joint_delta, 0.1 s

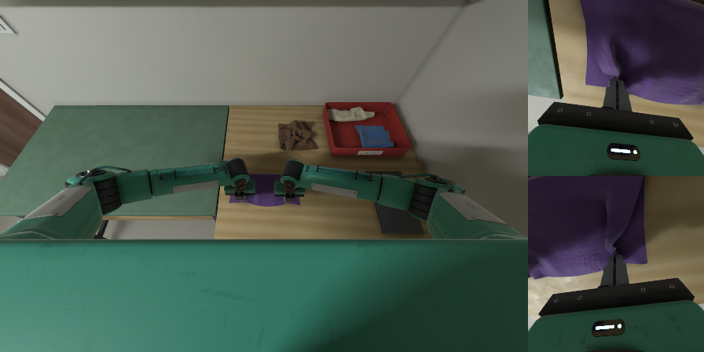R joints 44 28 -86 93 47 -75 70, 468 -96 21, 1 0 -100, -1 -100 0, 2. L joints 47 27 -90 91 50 -73 70, 473 90 20, 0 1 -100, -1 -100 -1, 2. Torso joints 820. Base. Head 0 60. Camera 123 0 814, 50 0 -87, 0 -100 0

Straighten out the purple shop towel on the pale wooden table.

R498507501501500504496498 L499507501503500503497498 B500500500 E500500
